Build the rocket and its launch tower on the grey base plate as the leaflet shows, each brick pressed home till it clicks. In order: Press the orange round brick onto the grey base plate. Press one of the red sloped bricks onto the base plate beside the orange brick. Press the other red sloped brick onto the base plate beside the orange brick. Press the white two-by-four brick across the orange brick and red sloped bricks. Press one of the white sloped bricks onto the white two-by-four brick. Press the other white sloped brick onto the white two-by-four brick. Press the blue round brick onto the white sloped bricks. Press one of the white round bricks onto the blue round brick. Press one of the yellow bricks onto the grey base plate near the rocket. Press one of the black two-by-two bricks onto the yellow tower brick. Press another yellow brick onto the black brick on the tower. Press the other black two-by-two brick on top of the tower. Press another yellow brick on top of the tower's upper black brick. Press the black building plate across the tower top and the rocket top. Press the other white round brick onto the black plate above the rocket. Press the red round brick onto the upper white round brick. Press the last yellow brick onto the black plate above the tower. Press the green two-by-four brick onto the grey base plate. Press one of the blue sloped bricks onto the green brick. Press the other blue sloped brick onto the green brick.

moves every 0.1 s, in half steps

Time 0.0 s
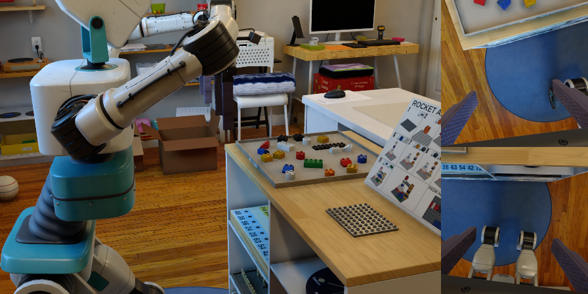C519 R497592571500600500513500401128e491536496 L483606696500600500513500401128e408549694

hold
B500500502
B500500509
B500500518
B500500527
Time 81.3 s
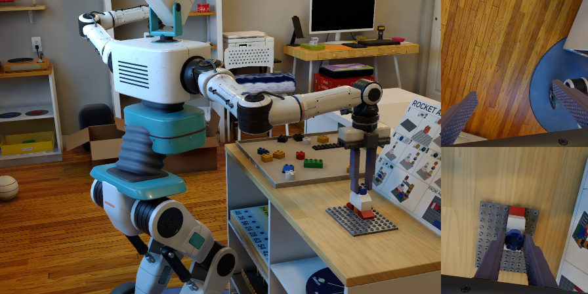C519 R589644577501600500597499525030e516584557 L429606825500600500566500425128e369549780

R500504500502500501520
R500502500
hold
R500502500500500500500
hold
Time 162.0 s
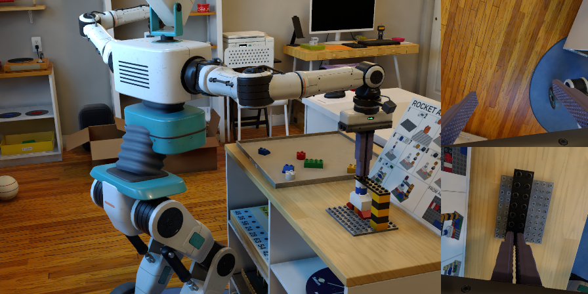C519 R589634577500600500403500475005e516569557 L429606824500600500566500425128e369549780

R500522500
R500522500
R500526500
R500528500
R500526500
R500514500
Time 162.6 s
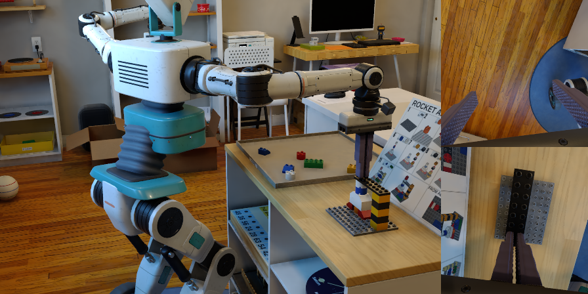C519 R589634577501600500403501475005e516569557 L429606825500600500566500425128e369549780

R500500500
R500490500
R503482492
R511486456
R522496416e510502503
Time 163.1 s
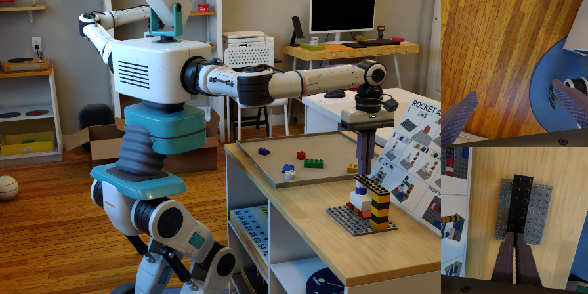C519 R589632575500600500403500475005e516568557 L429606824500600500566500425128e369549780

R527500395e521506506
R525502401e527506508
R515506438
R506514479
R502520497
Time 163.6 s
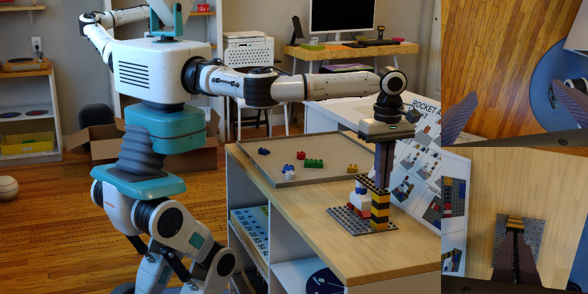C519 R595633553500600501403500475005e520569559 L429606824500600500566500425128e369549780

R500522500
R500522500
R500526500
R500528500
R500526500
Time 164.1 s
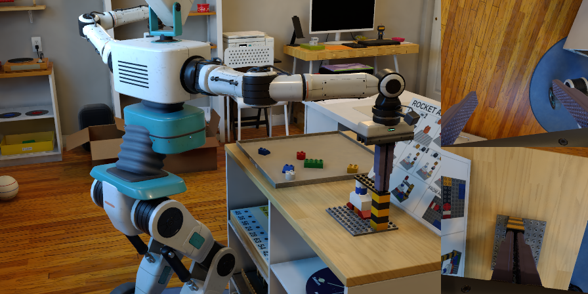C519 R595634553501600500403501475005e520569558 L429606825500600500566500425128e369549780

R500514500
R500500500
R500488500
R500476500500500500540
R500476500500500500540
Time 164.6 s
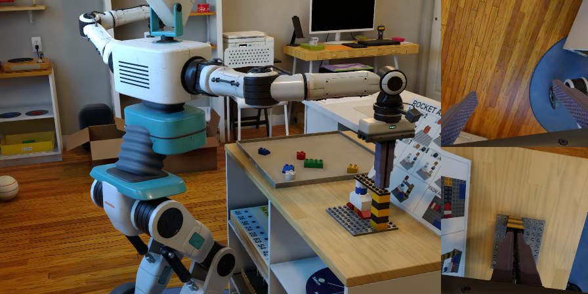C519 R595632553500600500403500475005e520569559 L429606824500600500566500425128e369549780

R500484500500500500540
R500492500500500500531
hold
hold
hold
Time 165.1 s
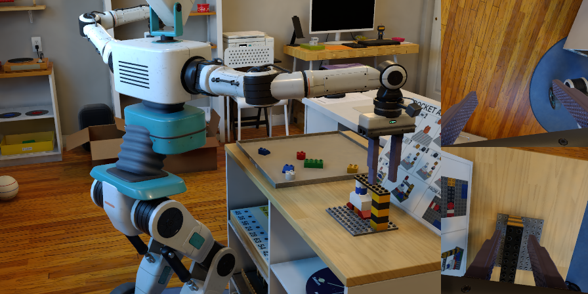C519 R595629553500600500403500475045e520568559 L429606824500600500566500425128e369549780

hold
hold
hold
R496496515
R492490534500498500500
R486482557e486506495
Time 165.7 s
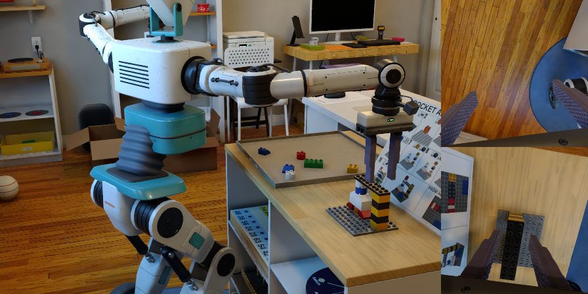C519 R594628557500600500403500474050e519568558 L429606824500600500566500425128e369549780

R479476580500498500500
R474472603502496501500
R468472617502494501500
R467476626502494501500
R466484627502494501500e518506506
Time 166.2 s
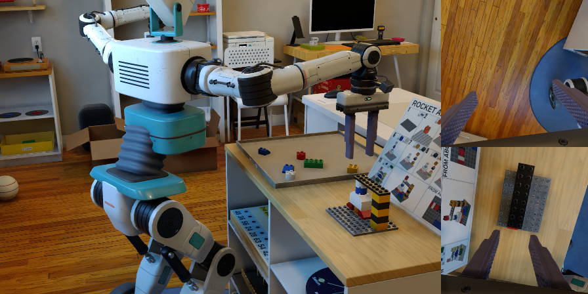C519 R586621585500600500404500470050e518568558 L429606824500600500566500425128e369549780

R464492629502494501500e533512513
R466500630502494501500
R466514630502494501500
R467526628502494501500
R468540624502492501500
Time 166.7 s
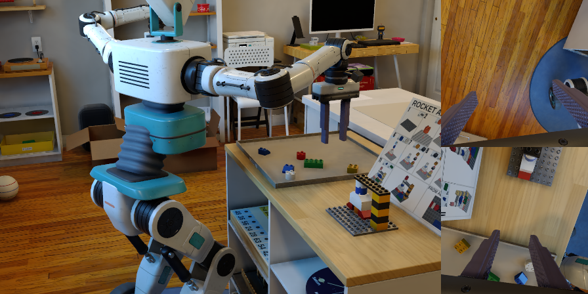C519 R577623620500600499406500465050e530570563 L429606824500600500566500425128e369549780

R469552620502492501500
R470560615502494501500
R472564609502496501500
R477564593503496500500
R481560574503496500500
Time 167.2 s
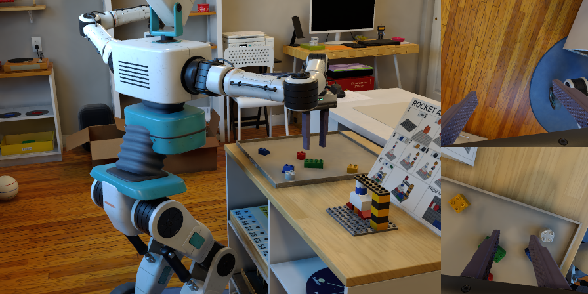C519 R569639649500600499408500460050e548577578 L429606824500600500566500425128e369549780

R486550545
R494538521
R498522506
hold
hold
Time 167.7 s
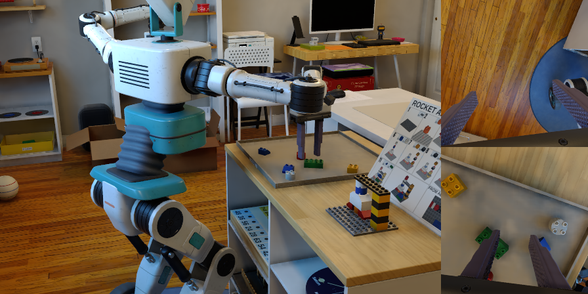C519 R567648656500600500409500459050e551580582 L429606824500600500566500425128e369549780

R500498500
hold
hold
B496500500
B483500500
B467500501
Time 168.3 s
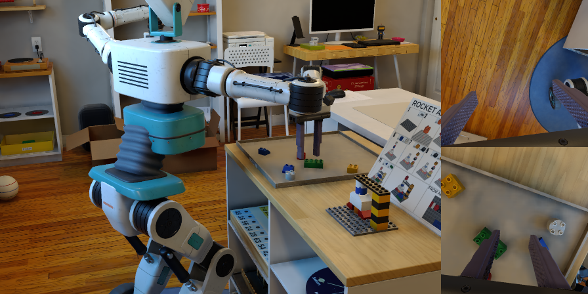C519 R565648654500600500409500459050e549580580 L428606823500600500566500425128e367549779

B456500501
B455500501
B463500501
B478500500
hold
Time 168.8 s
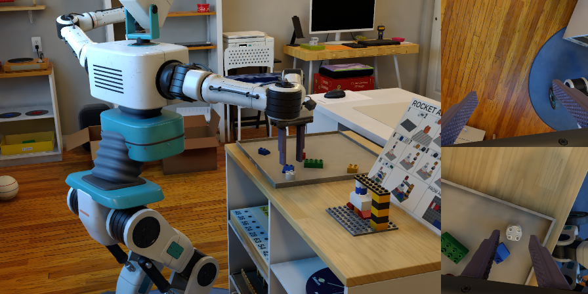C519 R550647641500600500409500459050e534580567 L411605809500600500566500425128e351549765

hold
hold
hold
hold
hold
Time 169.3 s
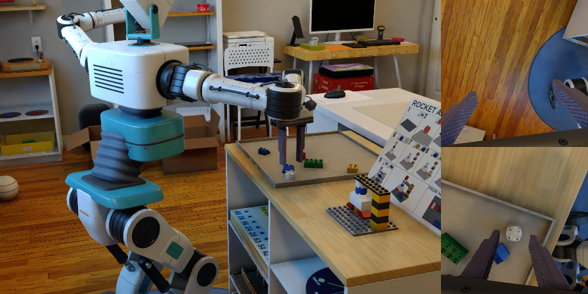C519 R550647641500600500409500459050e534580568 L412606809500600500566500425128e352549765

R500516503
R499532504
R499542502
R500542500
R500534500
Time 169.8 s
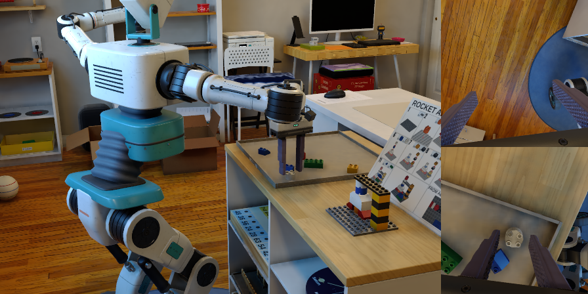C519 R550656641500600500409500459050e535581568 L412606809500600500566500425128e352549765

R499524502
R500514500
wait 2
R500498500500500500460
R499498502500500500460
R499500502500500500460
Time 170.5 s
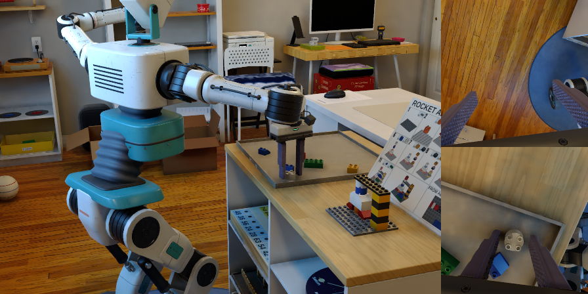C519 R550659642500600500409500459050e535582569 L412606809500600500566500425128e352549765

R502500501
hold
R500500500
hold
hold
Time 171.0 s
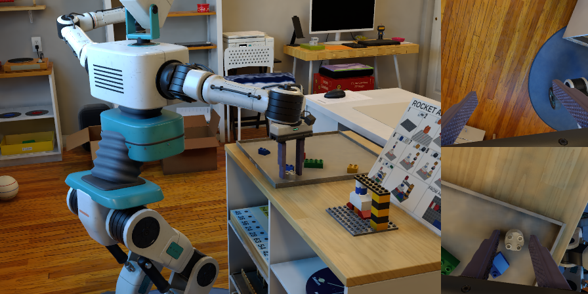C519 R550659642500600500409500459040e535582569 L412606809500600500566500425128e352549765

R500500500500500500460
hold
hold
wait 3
R500486500
R501468498
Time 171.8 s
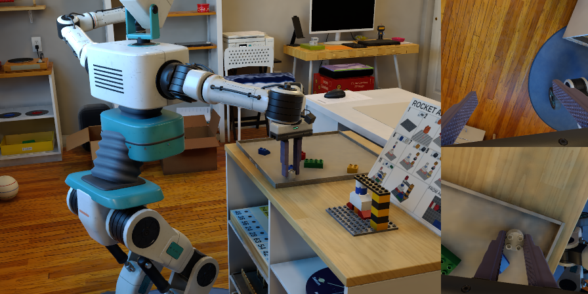C519 R550658642500600500409500459030e535582569 L412606809500600500566500425128e352549765

R503448492500502500500
R509436484
R524434458500504500500
R539440432
R551450410499506502500
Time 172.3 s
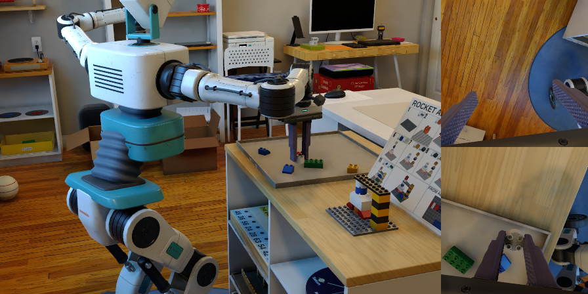C519 R555642633500600501408500461030e529576562 L412606809500600500566500425128e352549765

R558460401497508500500
R561466398498508499500
R560470395498508499500
R560470395500508500500
R560472395498508499500e479496484
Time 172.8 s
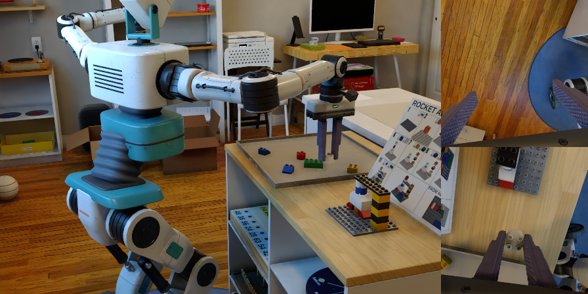C519 R573631602499600501405499469030e518570552 L412606809500600500566500425128e352549765

R561472398498508499500
R559476399498508499500
R551486410498506499500
R543500427498504499500
R528514453
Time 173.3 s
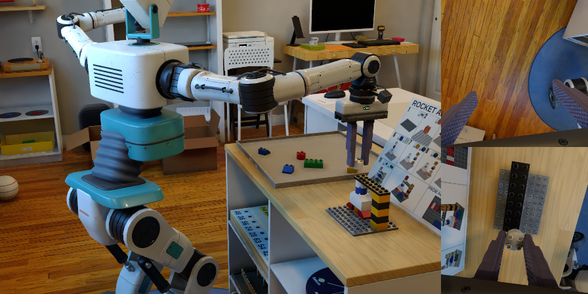C519 R587628578499600501403500475030e517570552 L412606809500600500566500425128e352549765

R515522477
R506516492
R501506498498502499500
hold
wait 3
R502500501
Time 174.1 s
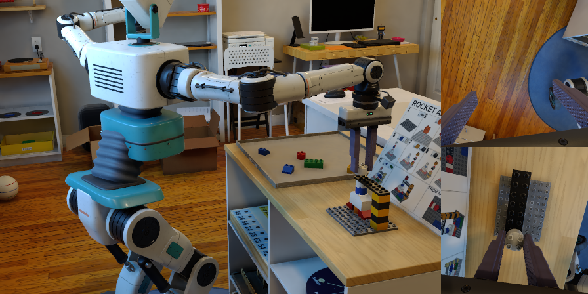C519 R588630577500600500403500475030e517570552 L412606809500600500566500425128e352549765

hold
hold
hold
R502502501500498500500
R504506501
R504508498
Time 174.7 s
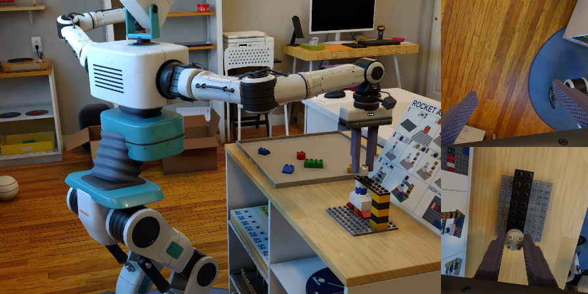C519 R589631577500600500403500474030e518570552 L412606809500600500566500425128e352549765

R501506498
R500504500
R500504500
R500506500
R500508500
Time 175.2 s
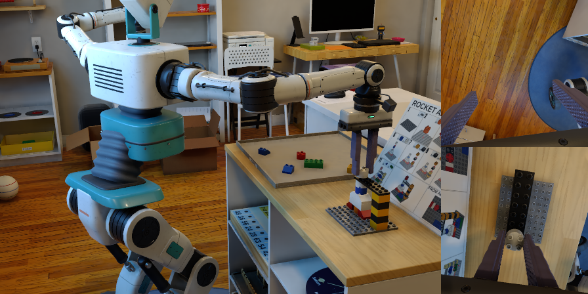C519 R589632577500600500403500474030e518570552 L412606809500600500566500425128e352549765

R500512500
R500518500
R500522500
R500522500
R500522500
hold
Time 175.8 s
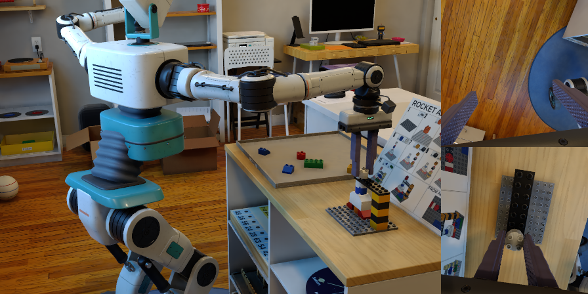C519 R589633577501600500403501475030e518570552 L411606810500600500566500425128e352549765

hold
R500512500
R500504500499500502520
R500502500
hold
hold
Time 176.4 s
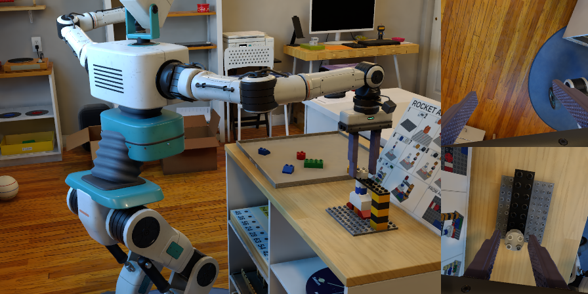C519 R589633577500600500403500475046e518570552 L412606809500600500566500425128e352549765

hold
hold
R500496500
R500484500
R500470500
R501454506
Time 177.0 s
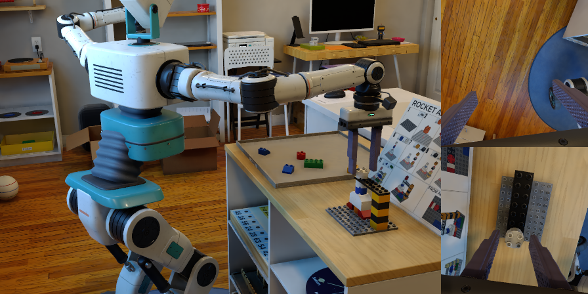C519 R589630577500600500403500474050e518570552 L412606809500600500566500425128e352548765

R498446516
R492456544500498500500
R484476573
R480498598
R478512614502498501500
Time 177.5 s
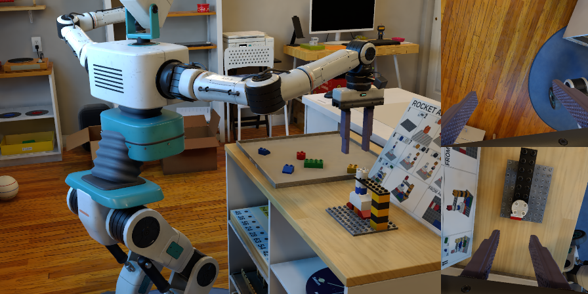C519 R586621592501600500404500474050e522572555 L412606809500600500566500425128e352548765

R476520620502496501500
R476524620
R476528620500496500500
R476528620
R474526619502496501500e548522562
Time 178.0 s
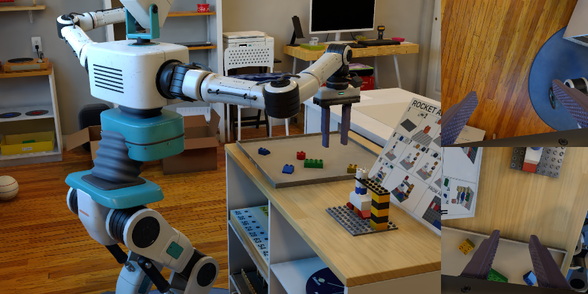C519 R579628625500600499404500471050e534578567 L412606809500600500566500425128e352548765

R474526619e545520567
R476524620502496501500
R476526620
R476526620501498498500
R477526619501496498500
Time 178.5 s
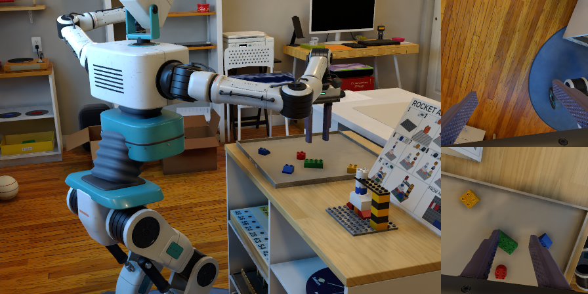C519 R572635658500600499405500468050e546584590 L412606809500600500566500425128e352549765

R477526619
R477530613
R480534595501498498500
R486536575
R492536547502498501500
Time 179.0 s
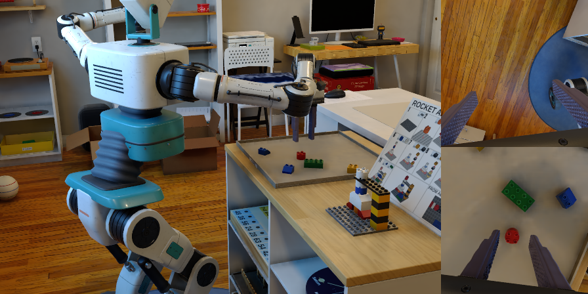C519 R566643685500600499406500466050e549590614 L412606809500600500566500425128e352549765

R496532522
R498518509
hold
R500500500501500498500
hold
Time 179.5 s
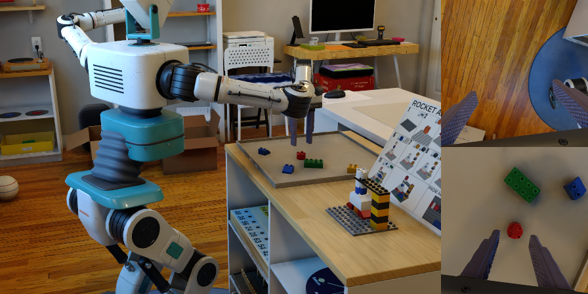C519 R566648688499600500406499465050e549591616 L412606809500600500566500425128e352549765

R501500498
hold
hold
R500516500
R500532497
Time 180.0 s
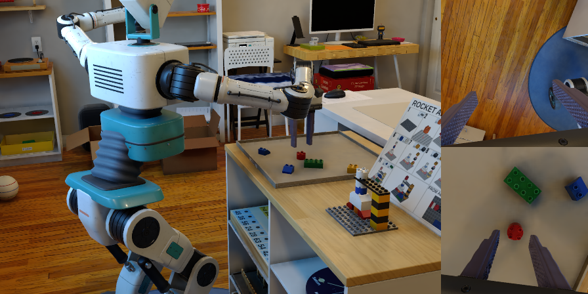C519 R566650688500600500406500465050e549592616 L412606809500600500566500425128e352549765

R500542497
R500540500
R500534500
R500524500
R500512500
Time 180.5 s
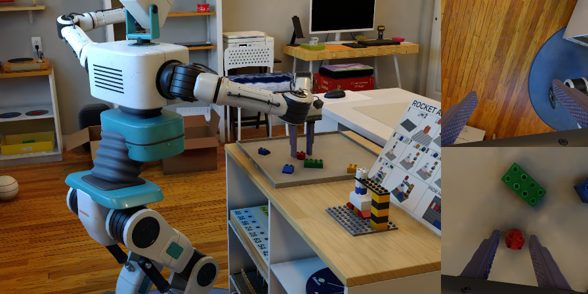C519 R566659688500600500406500465050e548596615 L412606809500600500566500425128e352549765

hold
hold
R498500499500498500460
R500500500500500500460
R500500500500500500460
hold
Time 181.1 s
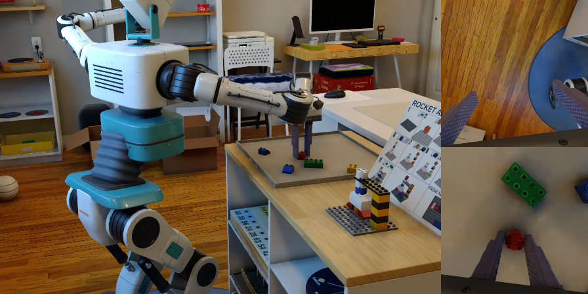C519 R566659688500600500406500465031e548596615 L412606809500600500566500425128e352549765

R500500500500500500466
hold
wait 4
R500484500
R500464497
R503444490
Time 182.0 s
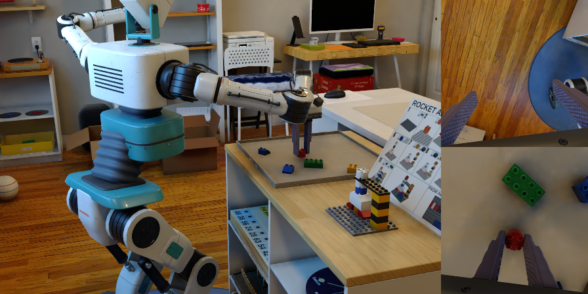C519 R566655688500600500406500465030e548594615 L412606809500600500566500425128e352549765

R505432476
R512432441500502500500
R519442406
R523456384499502502500
R524466377499504502500
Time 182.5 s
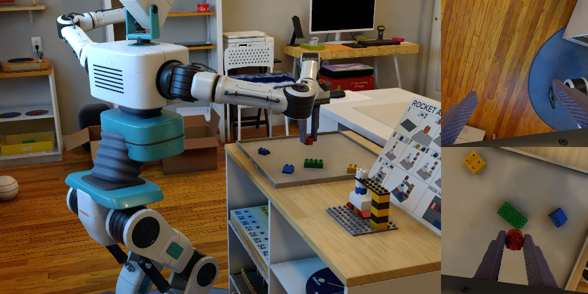C519 R570639669501600500406501466030e548587598 L412606809500600500566500425128e352549765

R524470373499504502500
R526472371499504502500
R526474371499504502500
R527474372499504502500
R526472371497504500500
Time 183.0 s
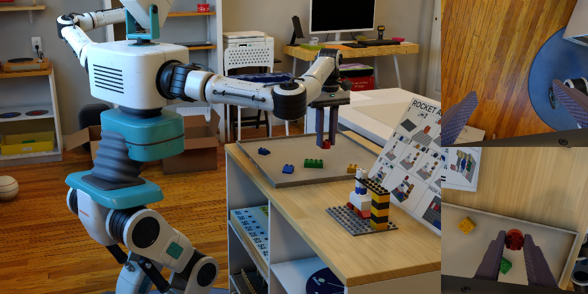C519 R577631634500600501405500470030e537580572 L412606809500600500566500425128e352549765

R524472373497504500500
R524474373
R527474372500504500500
R527472372
R525476375498504499500
